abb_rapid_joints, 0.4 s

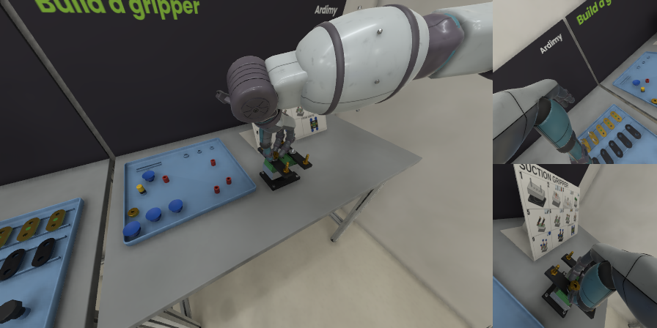R joints 147 45 -110 129 78 -109 142, 605 -209 128, 3 -3 -100, 45 -89 4, 18, tips 20 39 153, 34 77 154, 8 77 153. L joints 44 82 37 116 88 -104 21, 505 547 357, 0 0 -100, -100 0 0, 119, tips 21 14 152, 30 -130 154, 6 -130 154. Torso joints 364. Base. Head -15 42. Camera 238 -21 441, 72 -19 -67, -26 -97 0
T_ROB_R: MoveAbsJ [147.2,45.3,-109.9,129.4,78.5,-109.4,141.7], vmax, fine, tool0;
T_ROB_R: g_MoveTo 17.9;
T_ROB_R: Set_thumb [20.0,38.7,152.7];
T_ROB_R: Set_index [34.1,77.0,154.2];
T_ROB_R: Set_middle [8.1,76.9,153.3];
T_ROB_L: MoveAbsJ [44.3,81.6,37.0,115.5,88.1,-103.9,20.9], vmax, fine, tool0;
T_ROB_L: g_MoveTo 119.0;
T_ROB_L: Set_thumb [21.4,13.5,151.9];
T_ROB_L: Set_index [29.9,-129.6,153.6];
T_ROB_L: Set_middle [5.7,-130.1,154.5];
Set_torso [364.2];
Set_base [0.0,0.0,0.0];
Set_head [-14.9,41.7];

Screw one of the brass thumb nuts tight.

T_ROB_R: MoveAbsJ [148.3,48.2,-110.6,132.4,73.1,-104.8,131.2], vmax, fine, tool0;
T_ROB_R: g_MoveTo 20.1;
T_ROB_R: Set_thumb [20.0,37.7,152.7];
T_ROB_R: Set_index [33.8,78.2,154.3];
T_ROB_R: Set_middle [8.1,78.1,153.5];
T_ROB_L: MoveAbsJ [44.3,81.6,37.0,115.6,88.1,-104.0,21.0], vmax, fine, tool0;
Set_base [0.1,0.1,0.0];
Set_head [-14.8,41.7];
